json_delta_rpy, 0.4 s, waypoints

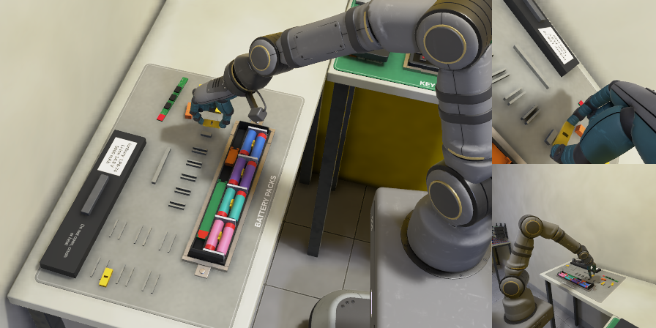R 479 -177 50, 0 -5 -100, 99 -10 0, 16, tips 13 19 104, 13 59 105, 5 37 55. Base. Camera 339 671 1049, 5 -60 -80, -99 -11 1

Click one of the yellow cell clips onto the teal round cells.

{"arm": {"position": {"x": -44.7, "y": 121.0, "z": 4.3}, "rotation": {"roll": 26.0, "pitch": -3.2, "yaw": -3.2}, "grip": 0.02, "thumb": {"thumb_x": 1.0, "thumb_y": 14.1, "thumb_z": -3.0}, "index": {"index_x": 1.7, "index_y": -14.1, "index_z": -3.1}, "middle": {"middle_x": 0.0, "middle_y": 0.5, "middle_z": -1.4}}, "base": {"forward": -0.1, "left": 0.1, "turn_left": 0.0}}
